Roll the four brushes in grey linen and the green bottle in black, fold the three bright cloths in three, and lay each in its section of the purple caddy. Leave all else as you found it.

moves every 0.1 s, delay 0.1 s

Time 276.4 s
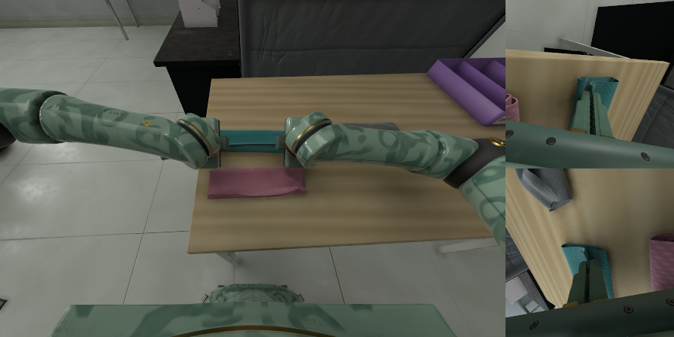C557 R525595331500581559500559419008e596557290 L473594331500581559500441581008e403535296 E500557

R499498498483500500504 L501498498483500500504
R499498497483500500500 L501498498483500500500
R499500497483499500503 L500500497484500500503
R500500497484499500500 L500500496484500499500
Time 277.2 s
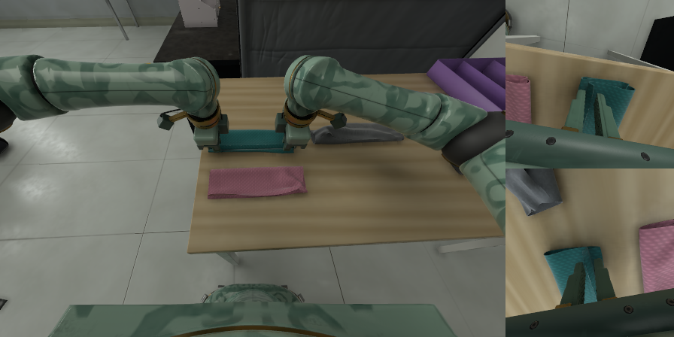C557 R525595329500599514500514401014e591549295 L474594329500599514500486599015e406531297 E500557

R500501493488499500500e494499502 L500501493488500500500
R500501490492500500500e498501500 L500501490493500500500
R501499487497500500503 L500499486497500500503
R501494487 L500495487
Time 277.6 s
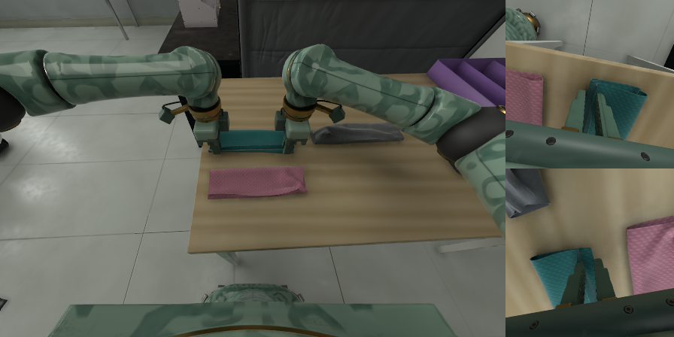C557 R525595325500600500500500400014e590548295 L474595325500600500500500600015e407531298 E500557

R500489491500500500507 L500489491500500500509
R500482497 L500481498
R500476502 L500476503
R500483503 L500483503
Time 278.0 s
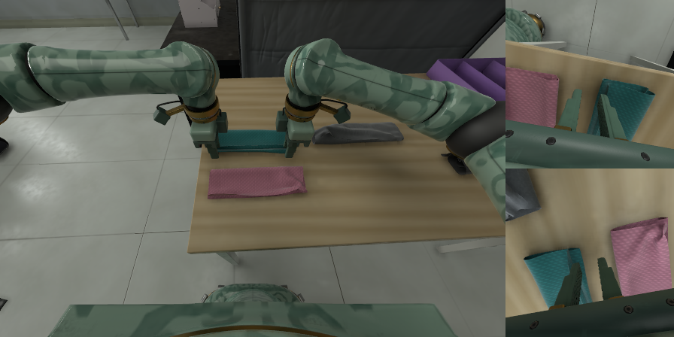C557 R525589323500600500500500400024e591543296 L474589323500600500500500600025e406526297 E500557

L500493501
hold
hold
R500500502501493500500 L500500502500493500500
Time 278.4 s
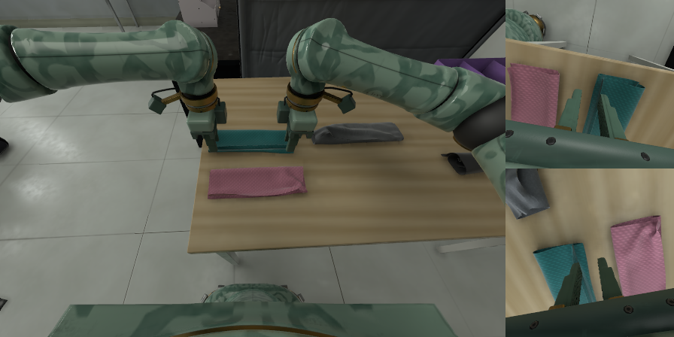C557 R525587323500600500500500400024e591542296 L474586323500600500500500600025e406525297 E500557

R500501504501485500500 L500501504500486500500
R500501505500483500500 L500502504500483500500
R501501505500483500503 L500501504501483500503
R501501504501483500500 L500501505501483500500
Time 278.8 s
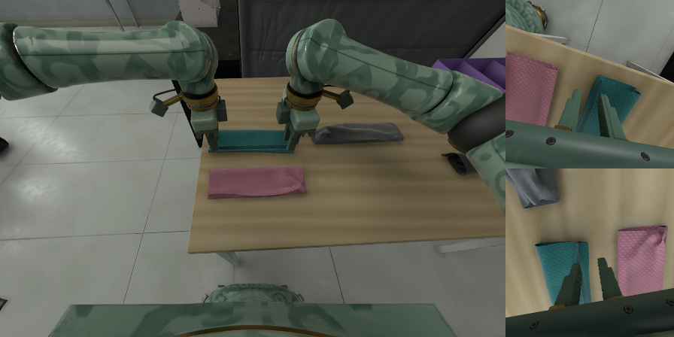C557 R525587325500600500520500402024e590544296 L474587325500600500480500598026e407524297 E500557

R501501504501483500500 L500501505500483500500
R501501505501483500500e496510500 L500501504500483500500
R500502504500483500500 L499501504500483500500
R500502504500483500500 L499501505500483500500
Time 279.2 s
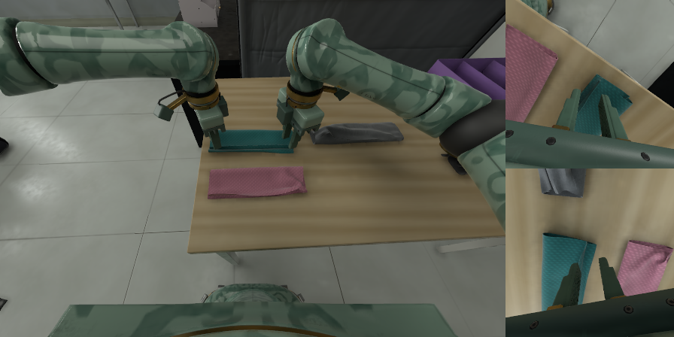C557 R525588327500600500542500409027e589547296 L474588327500600500458500591028e408523298 E500557

R500501505501483500500 L500501505500482499500
R501501505501483500500 L500501504500483499500
R501501504501483500500 L500501504500483500500
R501502504500483500500 L500501505500483500500
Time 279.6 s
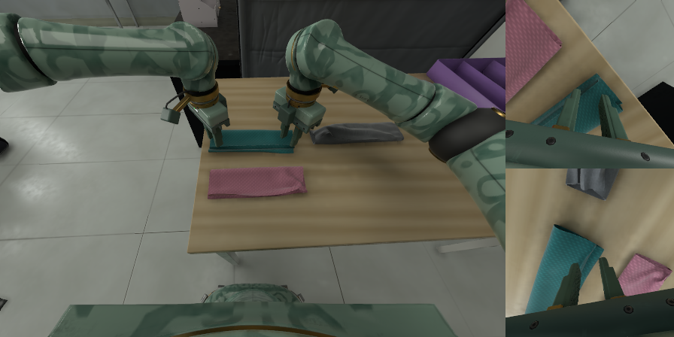C557 R525589329500600500564500423027e587550296 L473588329500600500436500577028e409521298 E500557

R501502505500483500503 L500501505500483500503
R500501505501483500500 L499501505500483500500
R500501504501483500500 L500501504501483500500
R501501504501483500500e494510499 L500501504501483500500
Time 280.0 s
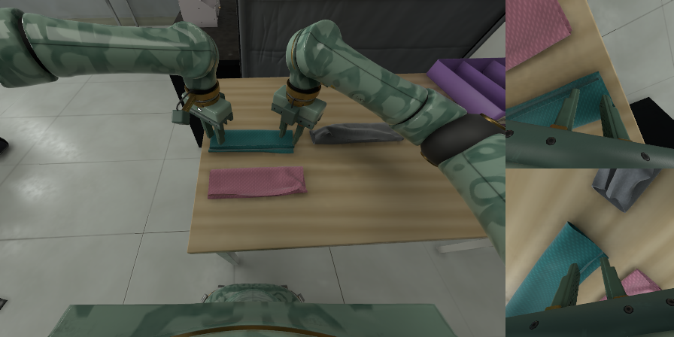C557 R526590332500600500584500445030e585553296 L473589332500600500416500555031e411520298 E500557

R501501505501483500500 L500501505500483500500
R500502505500483500500 L500501505500483500500
R500501505500483500500 L499501504500483500500
R501501504501483500500 L499501504500483500500
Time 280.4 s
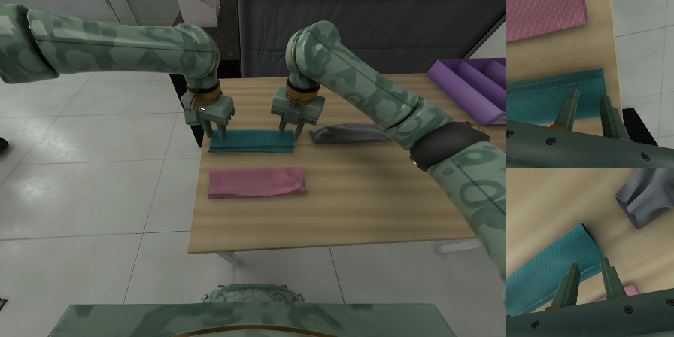C557 R526590334500600500594500466030e583556296 L473590334500600500406500534031e412519299 E500557

R501501504501483500500 L500501504500483500500
R500502504501483500500 L500501505500483500500
R500502504501485500500e498500501 L500501504501484499500
R500500502500491500500 L500501502501490499500
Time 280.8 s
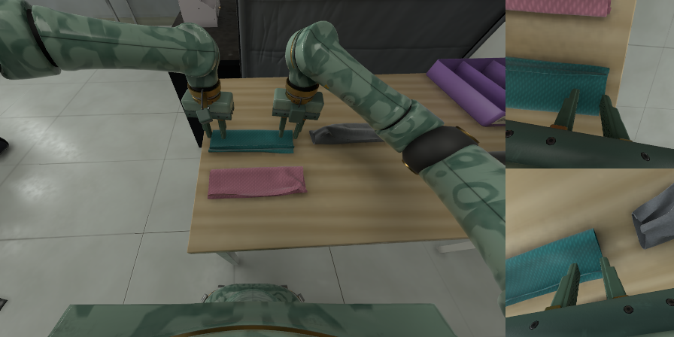C557 R526591336500600500600500491030e581559295 L473591336499600500400500509031e414518299 E500557

L500500500500497500500
R500500500500499500500 L500499500
R500500500
hold
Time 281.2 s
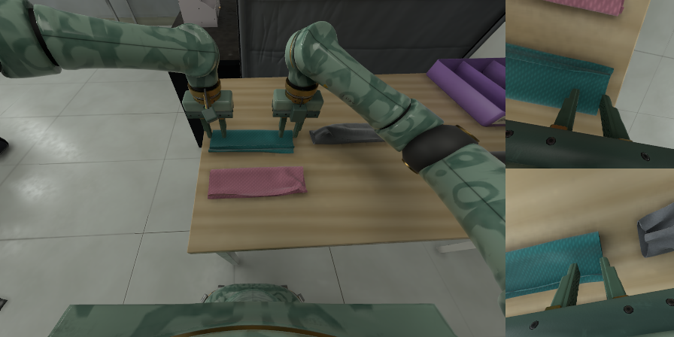C557 R526592337500600500600500500030e581558296 L473591337500600500400500500031e414517299 E500557

R500500499 L500501499
R500508499 L500508499
R500515499 L499514499
R499512500 L499512499
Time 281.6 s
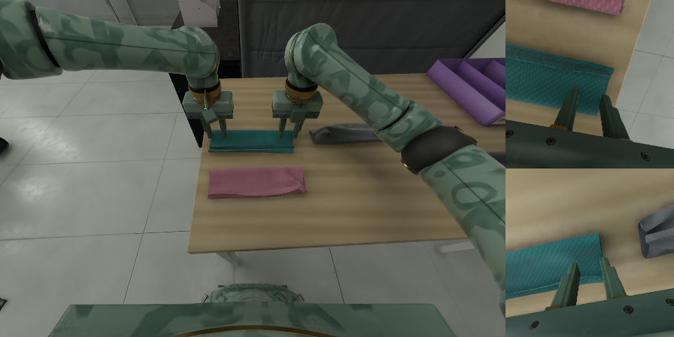C557 R526594337500600500600500500030e581561295 L473594337500600500400500500031e415519299 E500557

R499505500 L500506500
R500502499 L500502499
R500502499 L500502499
R500503500 L500503500
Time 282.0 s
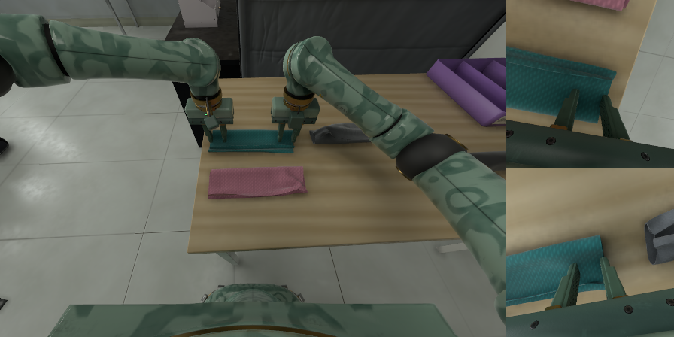C557 R526597337500600500600500500030e580562294 L473596337500600500400500500031e415520300 E500557

R500503500500500500497 L500503500500500500497
R499501499 L501501499
R498500499500500500496 L502501499500500500495
R498500499
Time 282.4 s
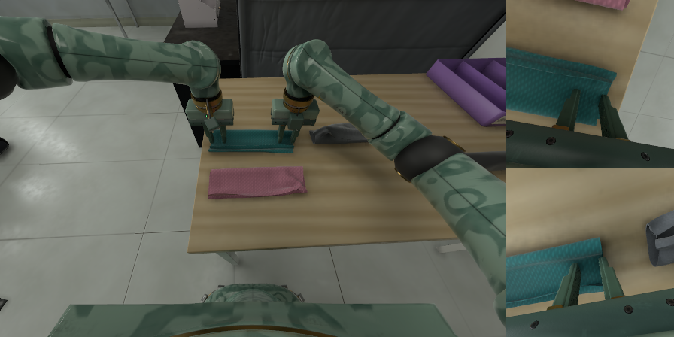C557 R526598337500600500600500500023e580563294 L473597337500600500400500500024e415521300 E500557

R498500500500500500496 L503501500500500500496
R497500500
R498500500501500500497 L503501499500500500496
R498500499 L503501499
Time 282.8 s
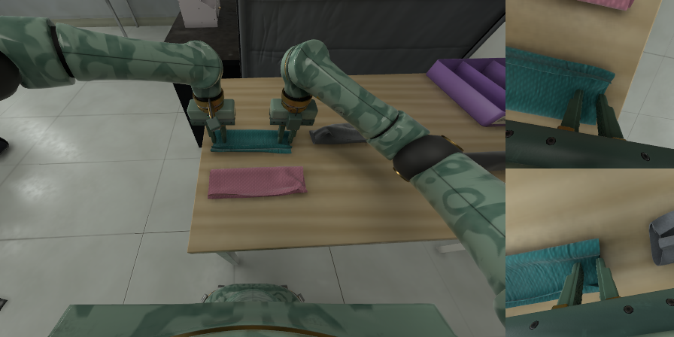C557 R525598337500600500600500500020e579563295 L474597337500600500400500500020e416521300 E500557

R498500499500500500495 L503501499500500500495e503496500
R497500500 L503501499e503496500
R497500500500500500494 L503501499500500499494e502500501
R497500499500500500494 L503501499500500499494e501502501
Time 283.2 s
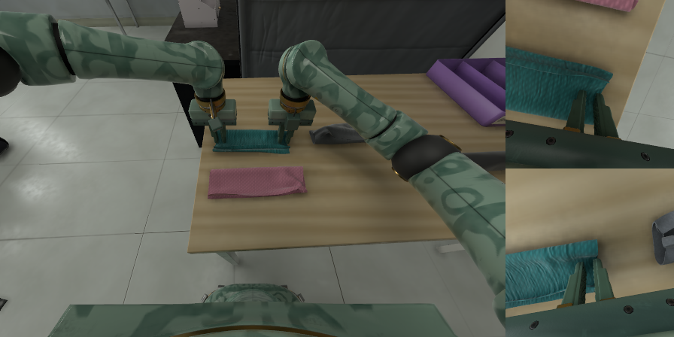C557 R524598337500600500600500500012e579563295 L475597337499600500400499500013e417520300 E500557

R497500499500500500495 L503501499500500500495
L503501499
hold
hold
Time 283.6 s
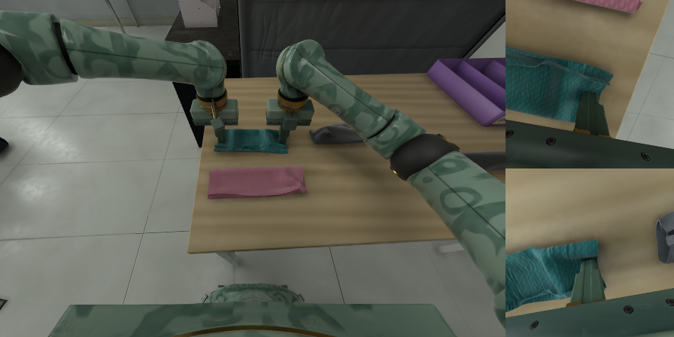C557 R523598337500600500600500500000e578563295 L476597337500600500400500500000e418520300 E500557

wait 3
R502500500 L498501499
R505500500 L495501499
R506500500 L494501499
R506500500 L494501499
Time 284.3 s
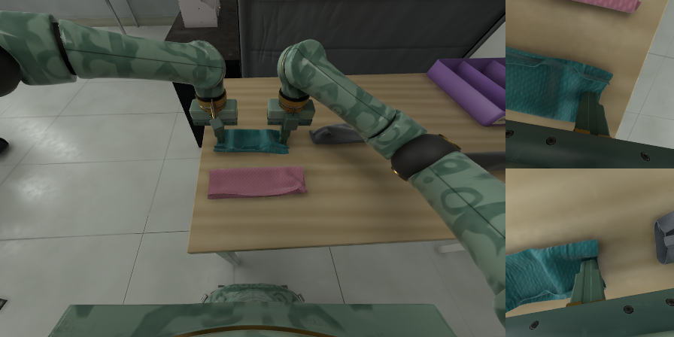C557 R524598337500600500600500500000e579563295 L475597337500600500400500500000e416520300 E500557

R506500500 L493501500
R506500500 L493501500
R506500500 L493501499
R506500500 L494500499
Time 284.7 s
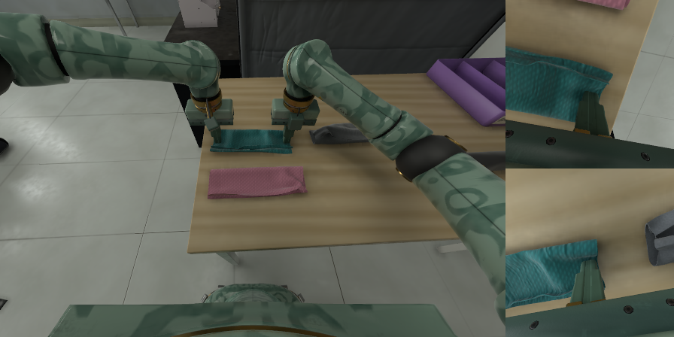C557 R526598337500600500600500500000e581563294 L473597337500600500400500500000e415520300 E500557

R504496499 L496496499
R501491499500500500515 L498492499500500500515
R498491499 L501492500
R497493500500500501517 L502494500500500499529
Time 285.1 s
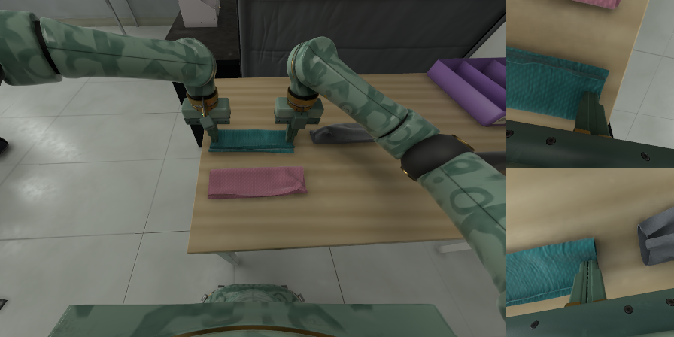C557 R528595337500600500600500500015e582560294 L471595337500600500400500500015e413518299 E500557

R496496500500500502500 L502496499
R496496499500500502515 L502496499500500498515
R496495499 L503495499
R497495499500500501500 L502496499
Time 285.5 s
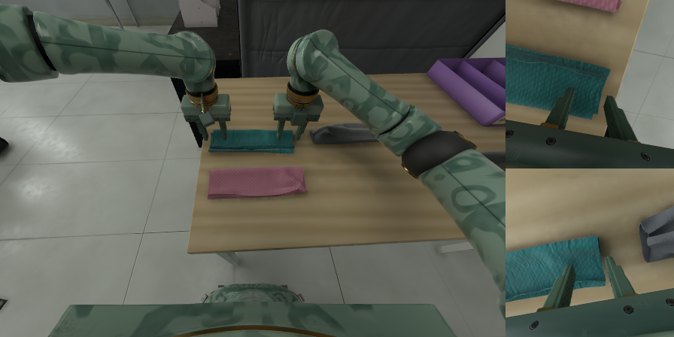C557 R526594337498600500600502500046e582560295 L472593337502600500400502500046e413518298 E500557

L501497500500500499500
R499499500
hold
hold
